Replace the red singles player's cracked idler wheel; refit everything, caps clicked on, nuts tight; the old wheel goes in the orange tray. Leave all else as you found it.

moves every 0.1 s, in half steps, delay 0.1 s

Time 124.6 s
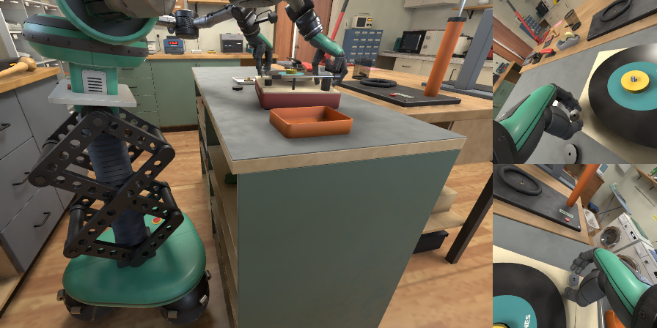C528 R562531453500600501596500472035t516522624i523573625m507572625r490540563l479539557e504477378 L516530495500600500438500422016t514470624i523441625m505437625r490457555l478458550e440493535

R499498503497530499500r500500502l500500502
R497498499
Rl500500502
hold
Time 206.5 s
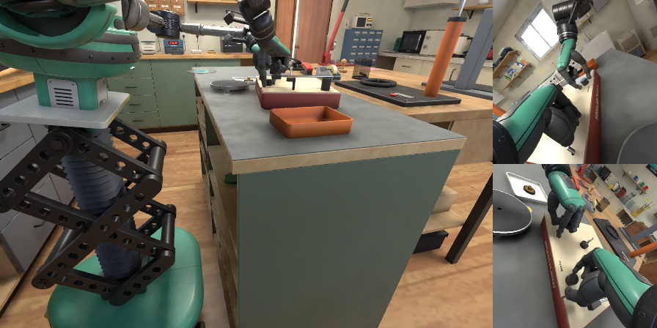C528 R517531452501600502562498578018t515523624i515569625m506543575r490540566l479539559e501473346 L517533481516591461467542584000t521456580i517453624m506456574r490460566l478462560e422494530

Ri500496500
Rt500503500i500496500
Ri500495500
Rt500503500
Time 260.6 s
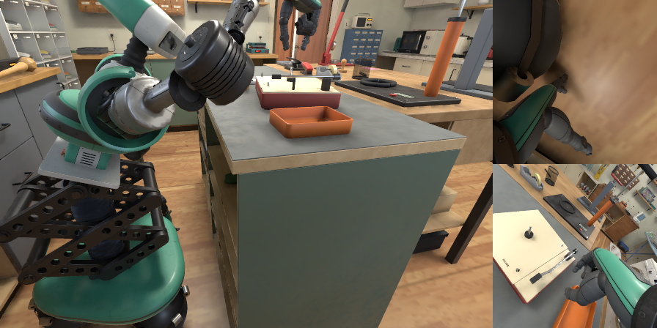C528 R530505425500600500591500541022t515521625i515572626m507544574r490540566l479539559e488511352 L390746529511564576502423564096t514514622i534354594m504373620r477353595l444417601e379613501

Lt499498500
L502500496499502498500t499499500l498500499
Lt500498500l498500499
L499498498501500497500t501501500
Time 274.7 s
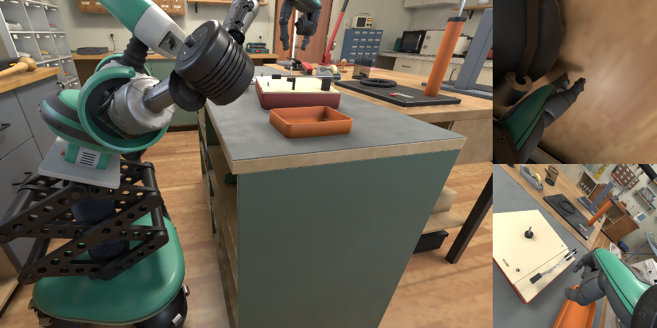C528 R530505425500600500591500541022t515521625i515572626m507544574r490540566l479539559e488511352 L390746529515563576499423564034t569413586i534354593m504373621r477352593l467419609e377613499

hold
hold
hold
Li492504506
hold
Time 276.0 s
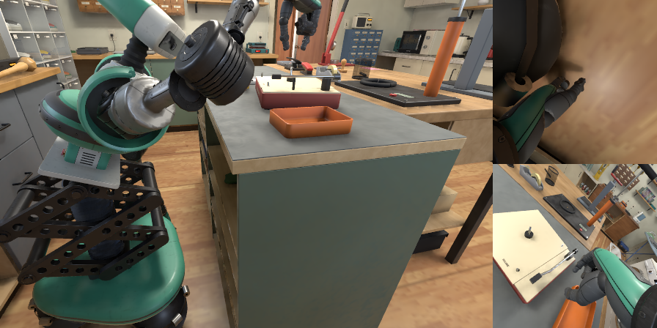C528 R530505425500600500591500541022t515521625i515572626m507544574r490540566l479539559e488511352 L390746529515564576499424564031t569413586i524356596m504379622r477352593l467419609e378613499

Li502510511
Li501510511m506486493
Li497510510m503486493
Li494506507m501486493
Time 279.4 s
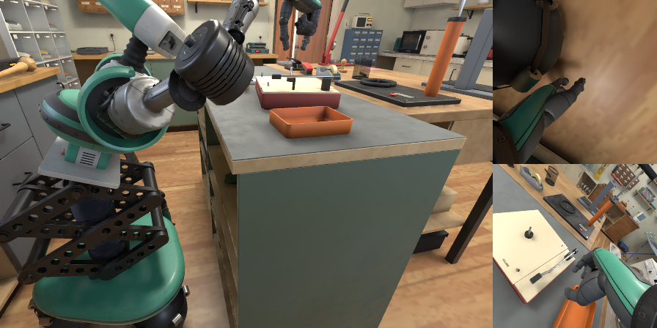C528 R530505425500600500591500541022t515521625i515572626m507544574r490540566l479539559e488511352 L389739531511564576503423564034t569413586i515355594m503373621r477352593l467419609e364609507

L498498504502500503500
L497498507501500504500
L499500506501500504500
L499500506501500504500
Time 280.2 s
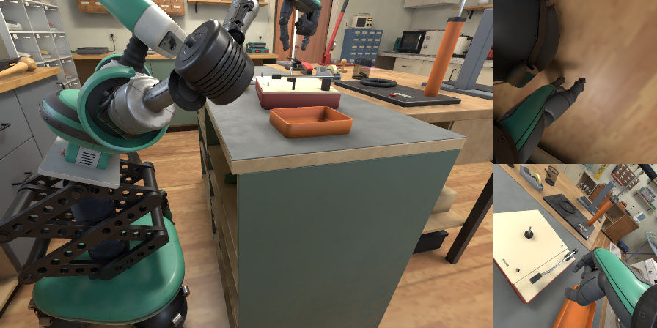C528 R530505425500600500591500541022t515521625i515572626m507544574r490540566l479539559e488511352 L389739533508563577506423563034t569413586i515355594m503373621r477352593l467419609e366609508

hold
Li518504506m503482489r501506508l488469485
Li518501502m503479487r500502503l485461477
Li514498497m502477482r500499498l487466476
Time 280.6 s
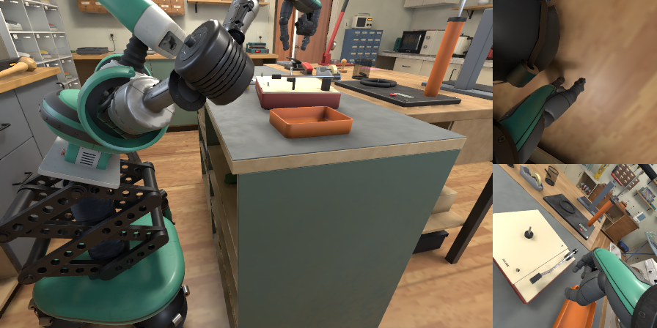C528 R530505425500600500591500541022t515521625i515572626m507544574r490540566l479539559e488511352 L389739533507563577506422563036t569413586i519355596m504368619r477353595l464411607e366609508

L500500500i505497495m500486486l494486486
Lm500491490l498495493
Lr500497496
hold
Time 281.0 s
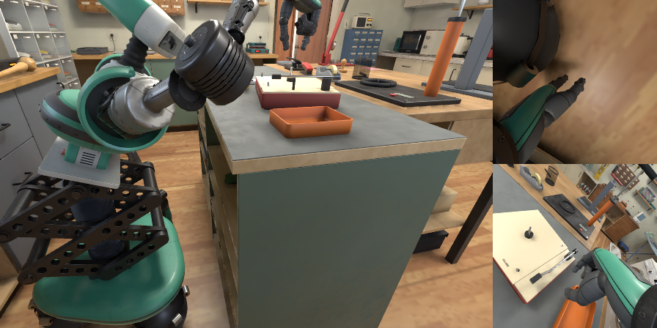C528 R530505425500600500591500541022t515521625i515572626m507544574r490540566l479539559e488511352 L389739533507563577506422563048t569413586i533356596m506344599r477355597l451378584e366609508

Li501497496
hold
Lm498508510l509501504
Lm498511512
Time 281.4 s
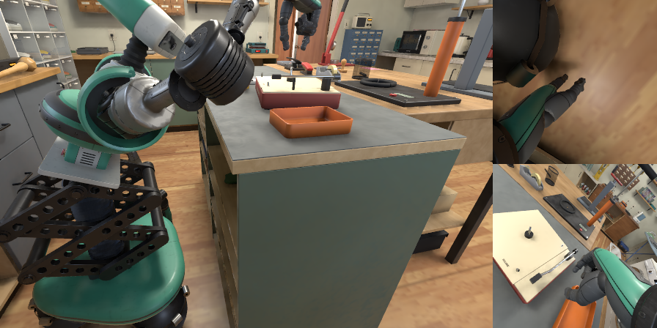C528 R530505425500600500591500541022t515521625i515572626m507544574r490540566l479539559e488511352 L389739533507563577506422563049t569413586i534354594m506343597r477353595l451376581e366609508

Lm498511512l509501504
Lm499512511l504507508
Lm499513510l501509509
Lm499513510l500509509
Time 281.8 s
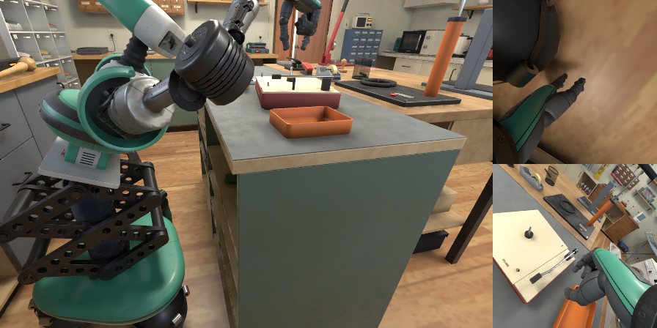C528 R530505425500600500591500541022t515521625i515572626m507544574r490540566l479539559e488511352 L389739533507563577506422563043t569413586i534353592m503356612r477353595l461379587e366609508

Lm500514508l501510508
Lm500514508l501510507
Lm500514507l502510507
Lm500515506l502511506
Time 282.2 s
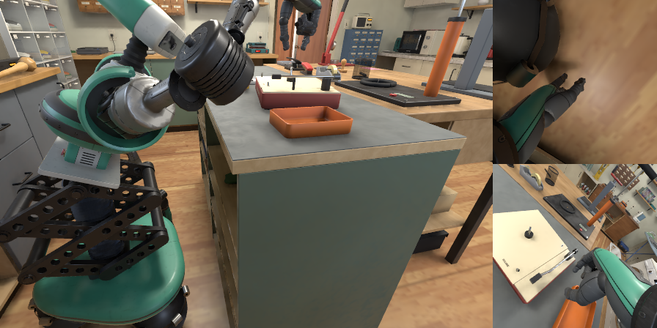C528 R530505425500600500591500541022t515521625i515572626m507544574r490540566l479539559e488511352 L389739533507563577506422563034t569413586i534353592m503374624r477353595l462392599e366609508

Lm500515505l502511505
Lm500515504l502511505
Lm500515503l502512504
L500504500m500513502l502511503
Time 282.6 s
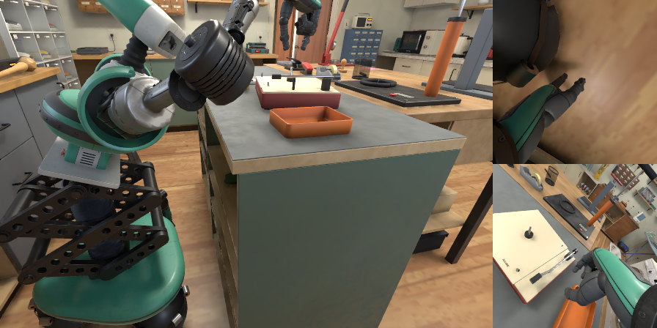C528 R530505425500600500591500541022t515521625i515572626m507544574r490540566l479539559e488511352 L389739533507563577506422563024t569413586i534353592m503393631r477353595l465405606e366609508

L499510498503500501500m500510501l501506501
L501512497m500507500l501505500
L502512499m501505499
L502512499m501504499
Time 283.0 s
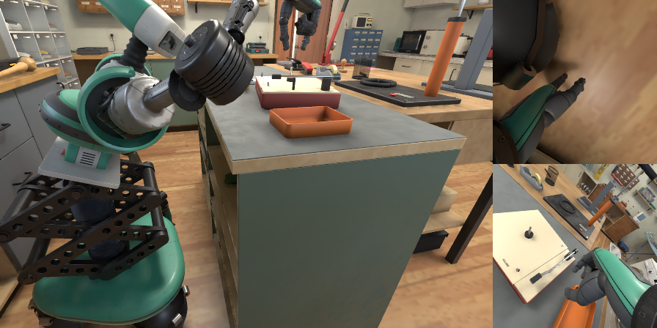C528 R530505425500600500591500541022t515521625i515572626m507544574r490540566l479539559e488511352 L388740533507562578506422562017t569413586i534353592m503408633r477353595l467416609e369610506

L500512500m500504499
L502510499m500504499
L500510500502500499500m500504499
L500510500m500504498
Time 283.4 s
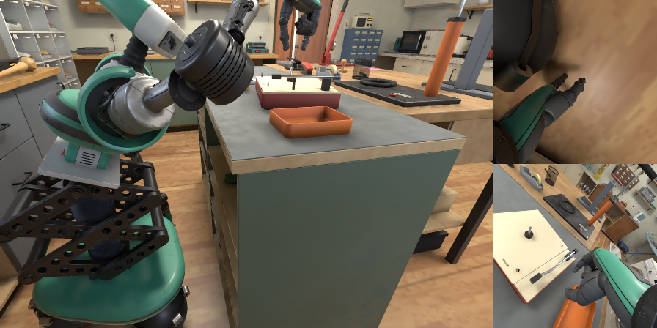C528 R530505425500600500591500541022t515521625i515572626m507544574r490540566l479539559e488511352 L389743533507562578506422562014t569413586i534353592m504413632r477353595l467419609e374612504

L500508500500500500500m500504498
L500506500m500504498
L500506500m500504498
L500504500m500504498
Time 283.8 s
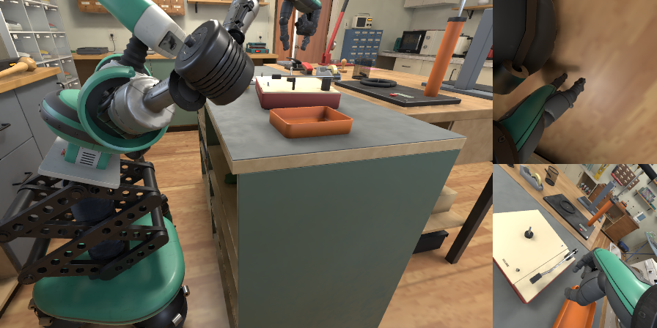C528 R530505425500600500591500541022t515521625i515572626m507544574r490540566l479539559e488511352 L389745533508562578506421561011t569413586i534353592m504419629r477353595l467419609e381613502

L502504499m500504498
Lm500504498
Lm500504498
L498500501
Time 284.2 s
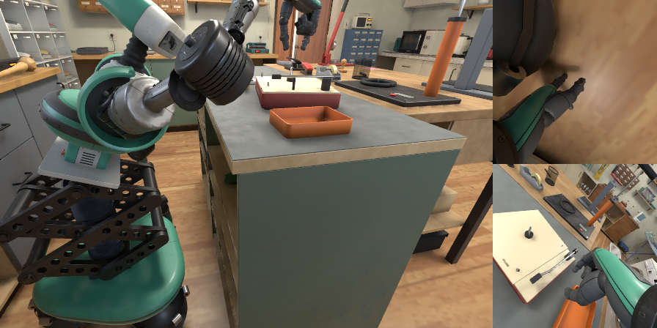C528 R530505425500600500591500541022t515521625i515572626m507544574r490540566l479539559e488511352 L389746532508562578506421562009t569413586i534353592m504424627r477353595l467419609e384614501

Lm500501499
hold
hold
hold
L499500498
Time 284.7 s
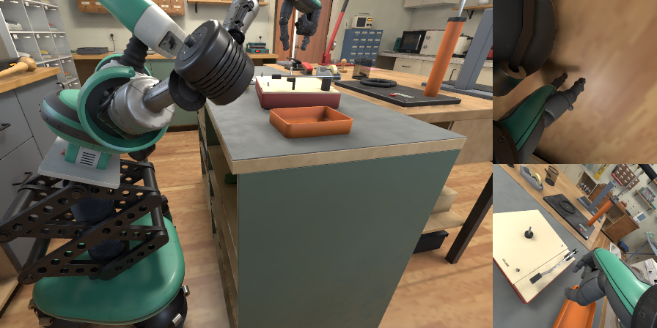C528 R530505425500600500591500541022t515521625i515572626m507544574r490540566l479539559e488511352 L389746532508562578506421562008t569413586i534353592m504426625r477353595l467419609e385614500

hold
hold
hold
Li493501502r505499499
hold
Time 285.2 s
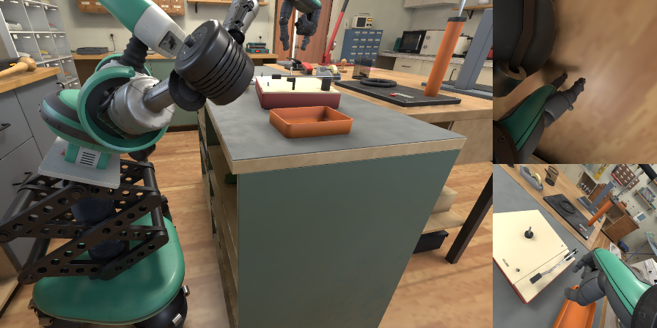C528 R530505425500600500591500541022t515521625i515572626m507544574r490540566l479539559e488511352 L389746532508562578506421562008t569413586i534353593m504426625r478353595l467419609e385614500

Li494501502
Li498502502
hold
hold
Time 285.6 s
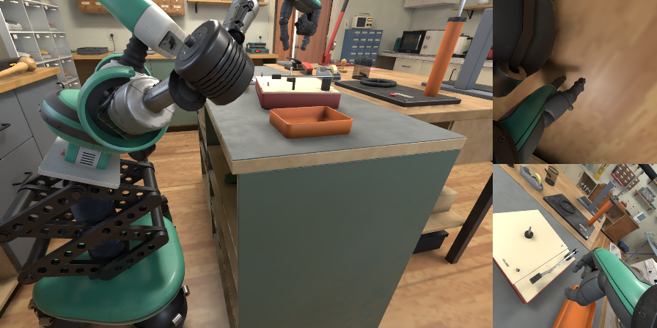C528 R530505425500600500591500541022t515521625i515572626m507544574r490540566l479539559e488511352 L389746532508562578506421562007t569413586i527356596m504426625r482353596l467419609e385614500

hold
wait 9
L499496496
L499488496e438496506
L499484498e434492506
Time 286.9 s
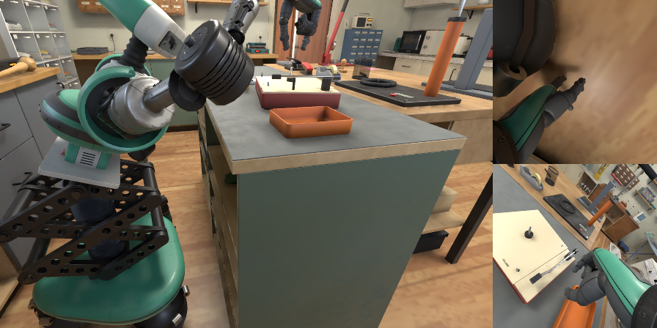C528 R530505425500600500591500541022t515521625i515572626m507544574r490540566l479539559e488511352 L389746532507562578506421561006t569413586i527356596m504426625r482353595l467419609e383614501

L501482504e448492509
L501482502e458490509
L499482498
L499488491496500501500
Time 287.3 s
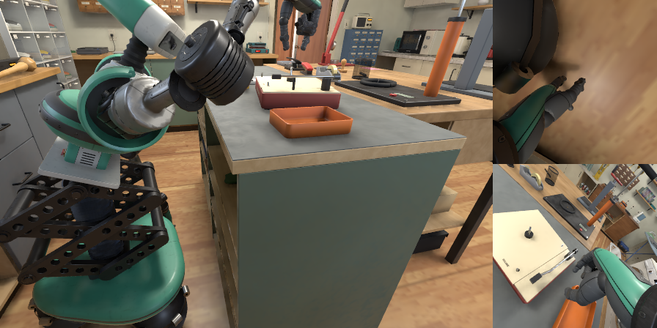C528 R530505425500600500591500541022t515521625i515572626m507544574r490540566l479539559e488511352 L389742532507562578506421561006t569413586i527356596m504426625r482353595l467419609e371612502

L495492486493500500500
L496496483493500500500
L495498486496500501500
L497500492497500499500
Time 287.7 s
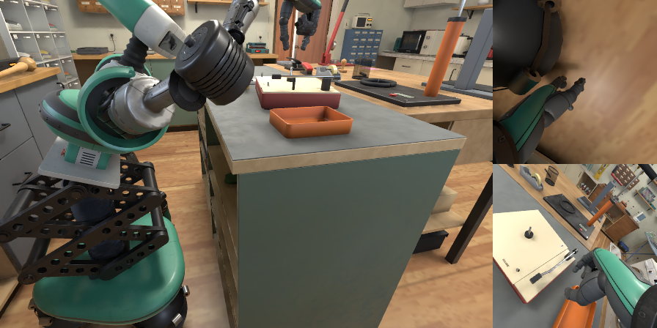C528 R530505425500600500591500541022t515521625i515572626m507544574r490540566l479539559e488511352 L388740530507565576507424564006t569413586i527356596m504426625r482353595l467419609e366610504

hold
hold
hold
Lt502503502i499501501m500499500
Lt510525514i498504504m500490500r500500499l500499500
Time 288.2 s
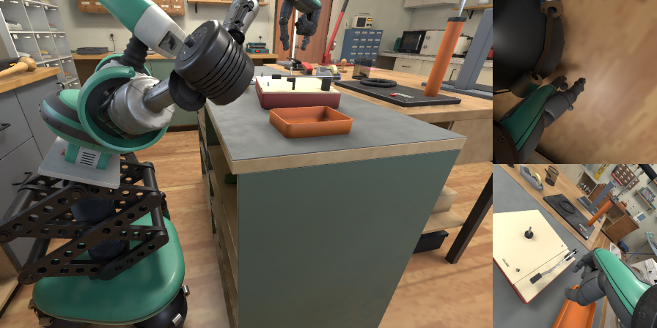C528 R530505425500600500591500541022t515521625i515572626m507544574r490540566l479539559e488511352 L388740529507566575506425565006t569413586i527356596m504426625r482353595l467419609e366610504

Lt502563529i496507507m500475498r501503502l500491498
Lt472593528i496511508m500459491r503510507l501475491
Lt439596507i496508506m500456484r504510505l502465482
Lt449563493i498506503r504511505l502468477
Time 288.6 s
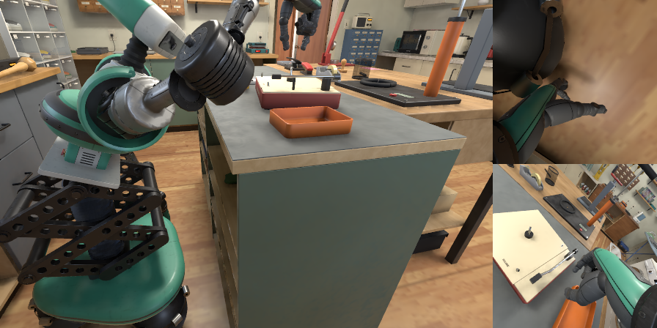C528 R530505425500600500591500541022t515521625i515572626m507544574r490540566l479539559e488511352 L388741529507566575506425565096t548505620i522367605m504385618r485363604l468394600e366610504

Lt469526490r502503499l502483485
Lt489511492i500502501m500495496r501502500l501493492
Lr500502500
Lt499504496
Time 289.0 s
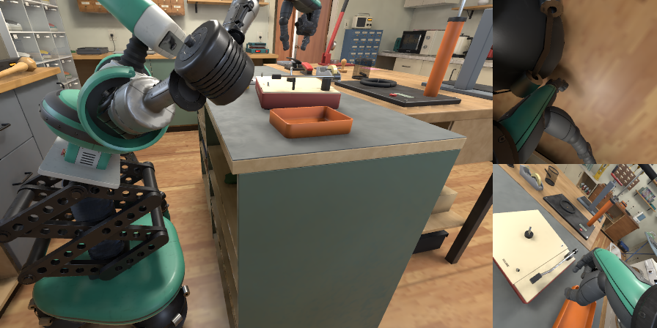C528 R530505425500600500591500541022t515521625i515572626m507544574r490540566l479539559e488511352 L388740529507566575506425565096t516534610i521370607m504371609r488368604l470378587e366610504

Lt500501498m500504506r500501500
Lm500505506l499498497
Lt499500500m500510506
Lm499512505
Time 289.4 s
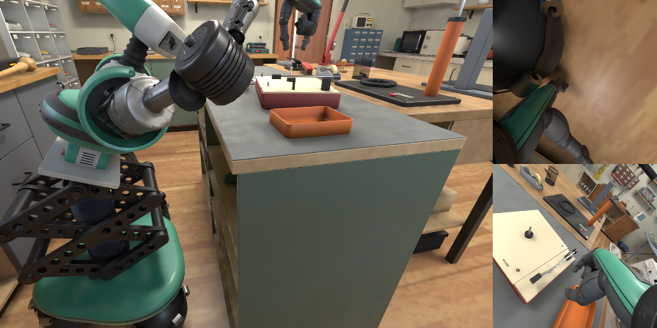C528 R530505425500600500591500541022t515521625i515572626m507544574r490540566l479539559e488511352 L388740529507566575506425565096t516536607i521370607m504376614r488369604l470377586e366610504

Lm499512505
Lm500510504
Lm500510504
Lm500510504
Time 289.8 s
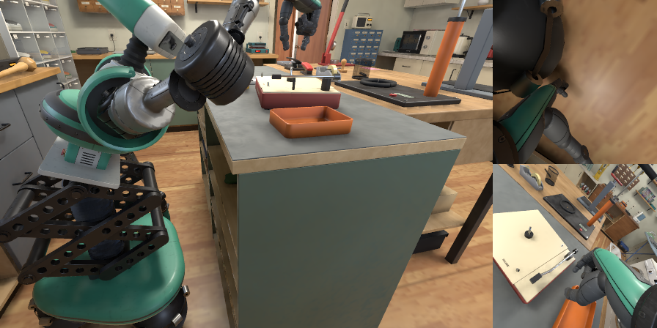C528 R530505425500600500591500541022t515521625i515572626m507544574r490540566l479539559e488511352 L388741529507566575506425565096t515536607i521370607m503389619r488369604l470377586e366610504

Lm500510503
Lm500510503
Lm501510502
Lm501510502
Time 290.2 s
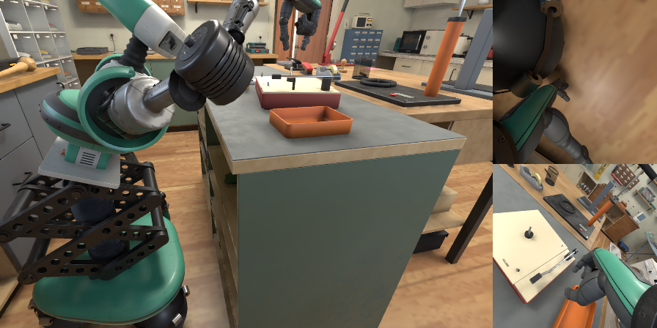C528 R530505425500600500591500541022t515521625i515572626m507544574r490540566l479539559e488511352 L388741529507566575506425565096t515536607i521370607m503402623r488369604l470377586e366610504

Lm500510502
L500500500m500510501
L502504499m500511501
L502508499503500501500m500511500
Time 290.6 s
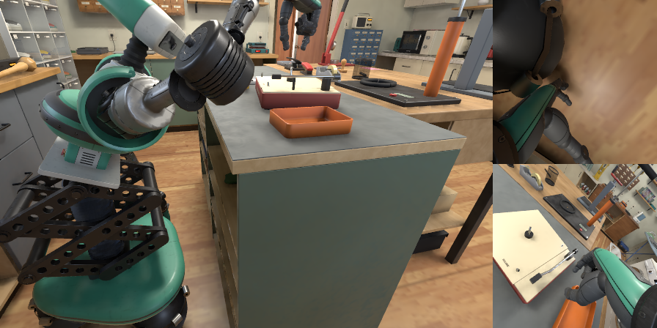C528 R530505425500600500591500541022t515521625i515572626m507544574r490540566l479539559e488511352 L388741529507566575506425565096t515536607i521370607m504414626r488369604l470377586e366610504

L502510499m500510500
L502510499
L502510499502500499500
L499508498
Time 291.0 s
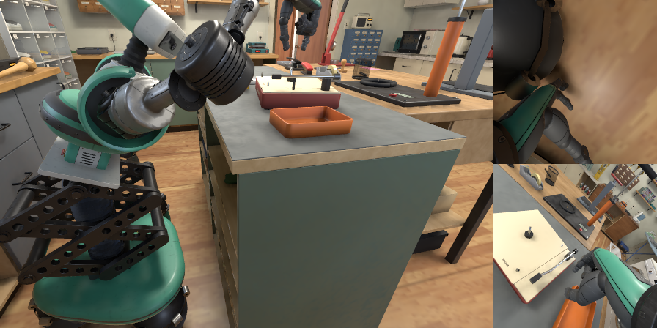C528 R530505425500600500591500541022t515521625i515572626m507544574r490540566l479539559e488511352 L388743529507564576506424564096t515536607i521370607m504426626r488369604l470377586e371612502

hold
L500500500
hold
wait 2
L500502500
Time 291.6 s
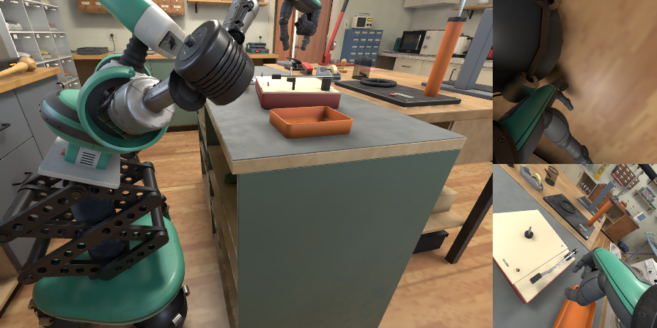C528 R530505425500600500591500541022t515521625i515572626m507544574r490540566l479539559e488511352 L388744528508564576506423564096t515536607i521370607m504426626r488369604l470377586e372612501

L500504500
L500504500
L500504500
L502506499
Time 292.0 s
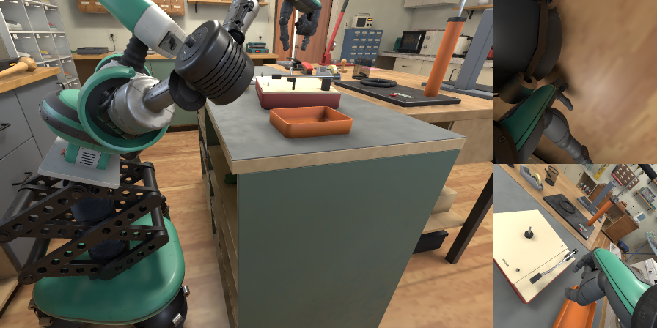C528 R530505425500600500591500541022t515521625i515572626m507544574r490540566l479539559e488511352 L388744528508564576506423564096t515536607i521370607m504426626r488369604l470377585e374613501

L500506500
L499506503503500501500
L499506506r500497499
L497504507
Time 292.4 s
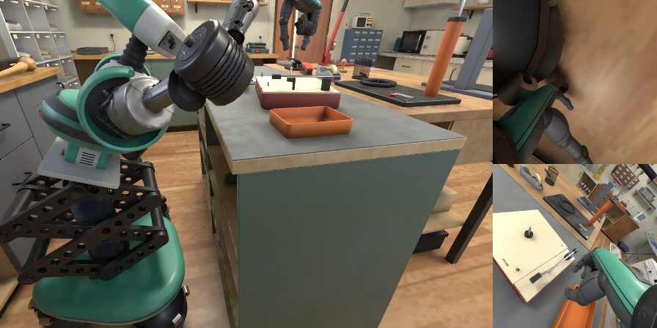C528 R530505425500600500591500541022t515521625i515572626m507544574r490540566l479539559e488511352 L389746528509566575505425566096t515536607i521370607m504426626r485374606l470377585e377613500

L493502505
L498502504
L495502503e540502492
Li499500500e530502494
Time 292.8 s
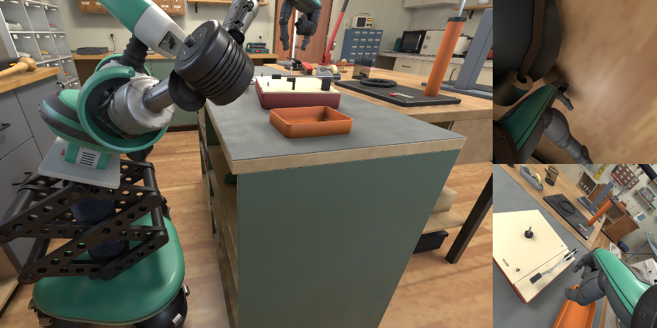C528 R530505425500600500591500541022t515521625i515572626m507544574r490540566l479539559e488511352 L388747529508565576505424565096t515536607i522370607m504426626r486370605l469376585e383614499

L501498497r501501500
hold
hold
hold
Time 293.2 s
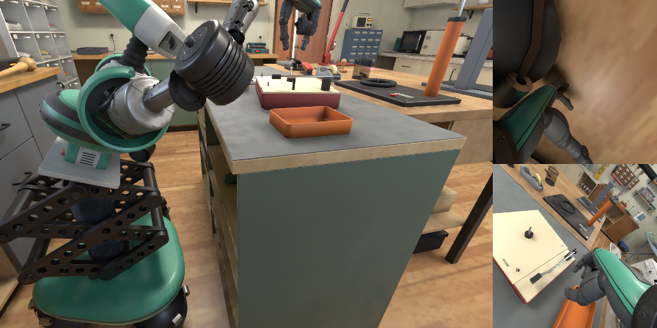C528 R530505425500600500591500541022t515521625i515572626m507544574r490540566l479539559e488511352 L388747528508564577506423564096t515536607i522370607m504426626r486371605l469376585e387614498

hold
Li499499500
hold
hold
Li499501500
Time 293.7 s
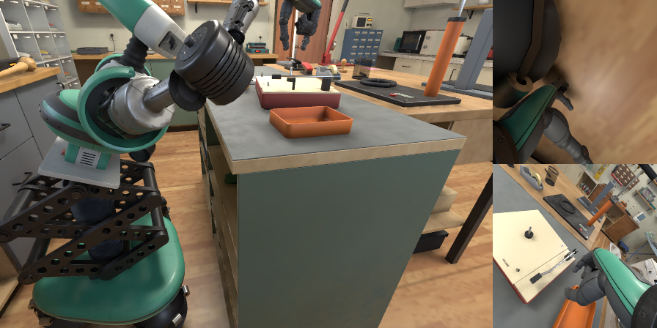C528 R530505425500600500591500541022t515521625i515572626m507544574r490540566l479539559e488511352 L388747528508564577506423563096t515536607i522369607m504426626r486371605l469376585e387614498

hold
hold
Li499499500e490500500
L500498500i499499500e474500501
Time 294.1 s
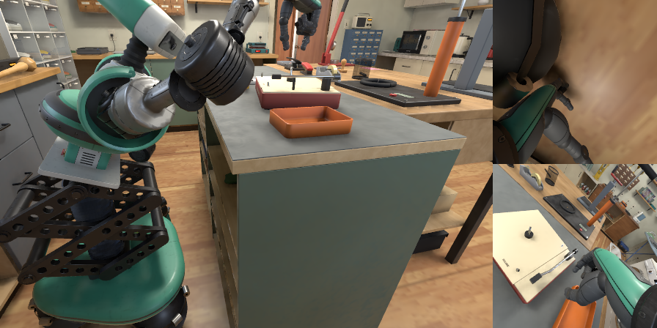C528 R530505425500600500591500541022t515521625i515572626m507544574r490540566l479539559e488511352 L388747528508564577506423563096t515536607i522370607m504426626r486371605l469376585e386614498

L498494501e461498500
L500492500e460498501
L500492500e465496502
L499494498l500499499
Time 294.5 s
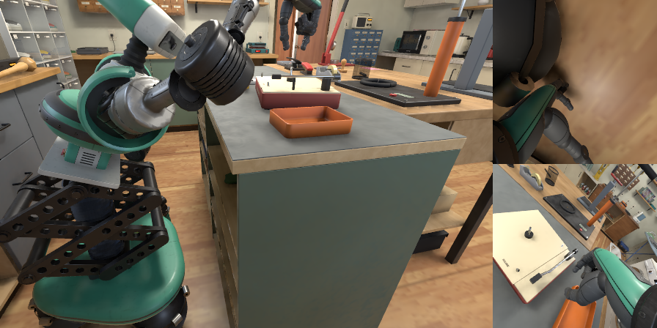C528 R530505425500600500591500541022t515521625i515572626m507544574r490540566l479539559e488511352 L388746529507564577506423563096t515536607i522369607m504426626r486371605l469376584e380614498

L499494498i499501500
L500492500
L500492500
L502492499i499499499
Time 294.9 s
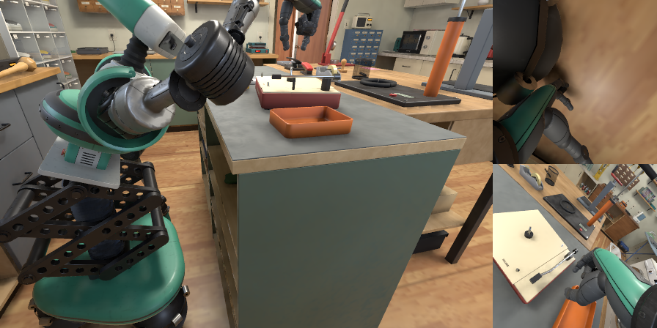C528 R530505425500600500591500541022t515521625i515572626m507544574r490540566l479539559e488511352 L388745529507564577506423563096t515536607i522371607m504426626r486371605l469375583e374613499

L500492500
L497494499
L500494500i499500500
L500494500
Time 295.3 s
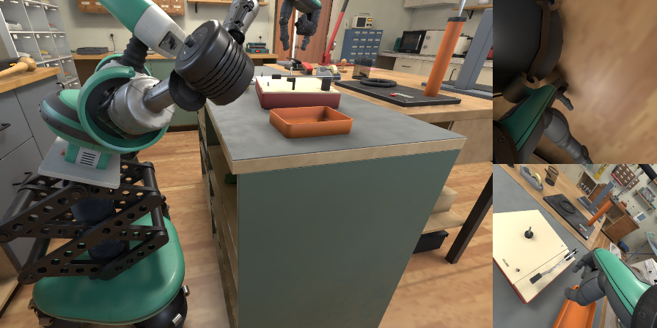C528 R530505425500600500591500541022t515521625i515572626m507544574r490540566l479539559e488511352 L388743528508564577506423563096t515536607i522370607m504426626r486371605l469375583e371612499

L500492500
hold
hold
hold
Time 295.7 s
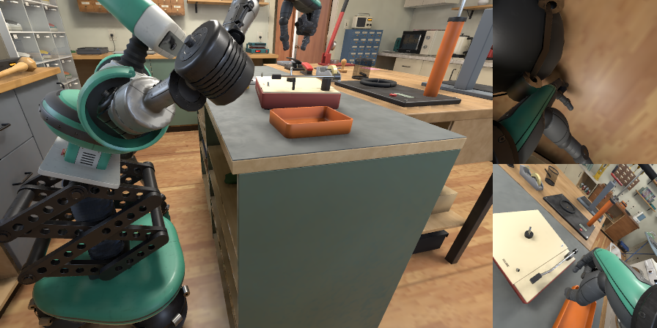C528 R530505425500600500591500541022t515521625i515572626m507544574r490540566l479539559e488511352 L388742528508564577506423563096t515536607i522370607m504426626r486371605l469375583e369612500

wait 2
Lr501499500
hold
Li499501501r501500500
Lr501501501
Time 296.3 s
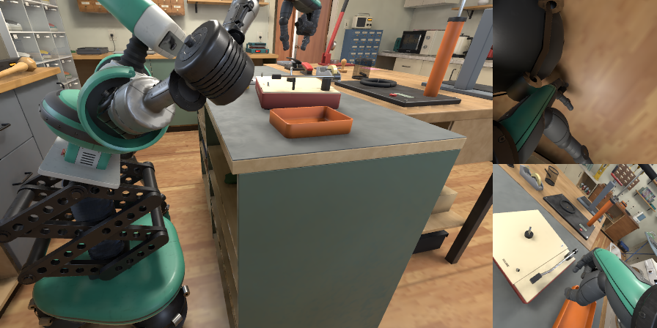C528 R530505425500600500591500541022t515521625i515572626m507544574r490540566l479539559e488511352 L388742528508564577506423563096t515536607i522370607m504426626r486370605l469375583e369612500

Lr501500500
hold
hold
hold
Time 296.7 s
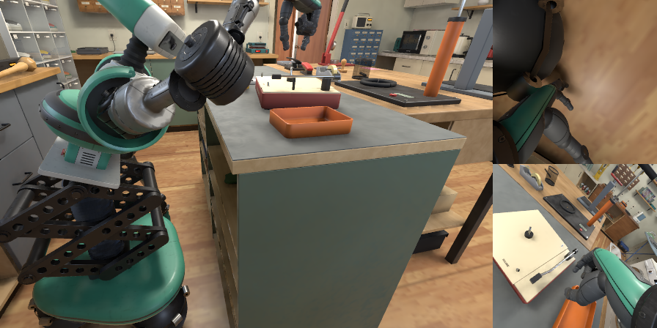C528 R530505425500600500591500541022t515521625i515572626m507544574r490540566l479539559e488511352 L388742528508564577506423563096t515536607i521371608m504426626r488370605l469375583e369612500

hold
hold
hold
hold
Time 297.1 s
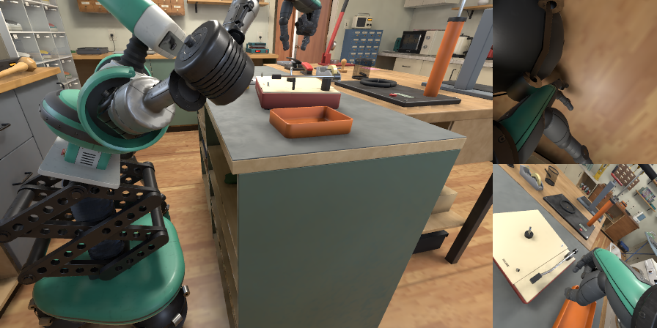C528 R530505425500600500591500541022t515521625i515572626m507544574r490540566l479539559e488511352 L388742528508564577506423563096t515536607i521371608m504426626r488370605l469375583e369612500

hold
hold
L500498500
L500492500
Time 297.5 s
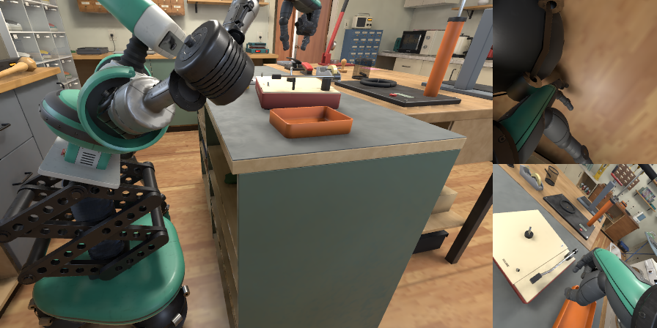C528 R530505425500600500591500541022t515521625i515572626m507544574r490540566l479539559e488511352 L388742528508564577506423563096t515536607i521371608m504426626r488370605l469375583e369612500

L500484500
L502484499499500498500
L504490499
L506494501499502496500
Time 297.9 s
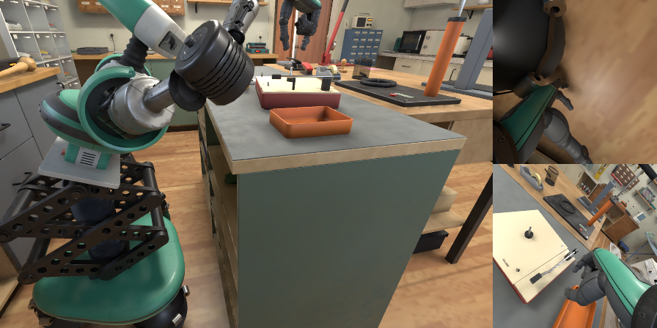C528 R530505425500600500591500541022t515521625i515572626m507544574r490540566l479539559e488511352 L388740528508564576506423564096t515536607i521371608m504426626r488370605l469375583e365610501

L507494500
L506496498501500494500
L504496499
L504496499499500496500
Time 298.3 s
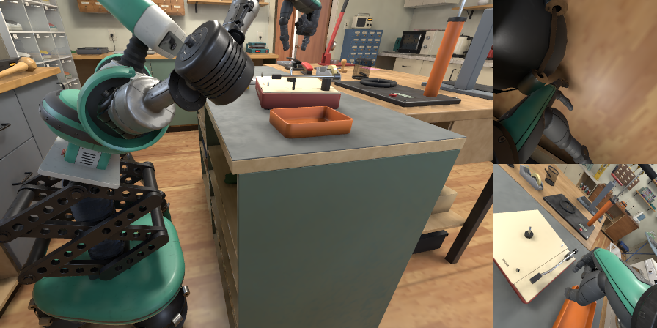C528 R530505425500600500591500541022t515521625i515572626m507544574r490540566l479539559e488511352 L389739528510564576504423564096t515536607i521371608m504426626r488370605l469375583e363610501

L506496501499500496500
L506496501499500496500
L506496501501500494500
L504496499
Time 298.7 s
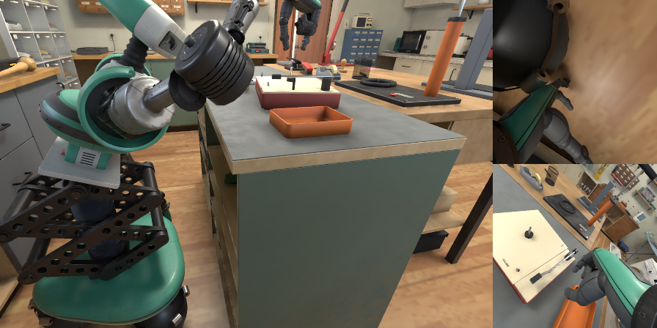C528 R530505425500600500591500541022t515521625i515572626m507544574r490540566l479539559e488511352 L391738528512564576502423564096t515536607i521371608m504426626r488370605l469375583e362609501

L506496498499502496500
L506496498499502496500
L503496501
hold
